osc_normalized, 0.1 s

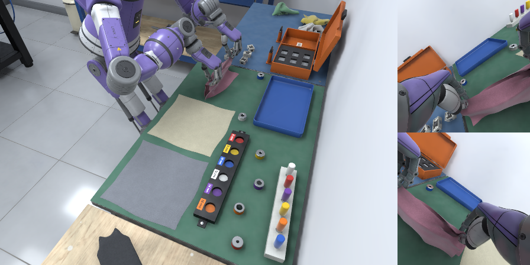R 420 -100 82, 5 0 -100, 100 0 5, 2, tips 15 41 123, 21 57 125, 4 57 124, -12 54 122. L 432 96 88, 5 0 -100, -100 0 -5, 0, tips 15 -45 122, 21 -58 126, 4 -56 125, -13 -52 122. Base. Camera 723 -944 731, -27 63 -73, 92 39 0

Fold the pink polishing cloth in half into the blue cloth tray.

[0.020, 0.004, -0.017, 0.000, 0.000, 0.000, 1.00, 0.000, 0.000, 0.000, 0.000, 0.000, 0.000, 0.000, 0.000, 0.000, 0.000, 0.000, 0.000, 0.021, 0.001, -0.030, 0.011, 0.015, -0.001, 1.00, 0.000, 0.000, 0.000, 0.000, 0.000, 0.000, 0.000, 0.000, 0.000, 0.000, 0.000, 0.000, 0.000, 0.000, 0.000]
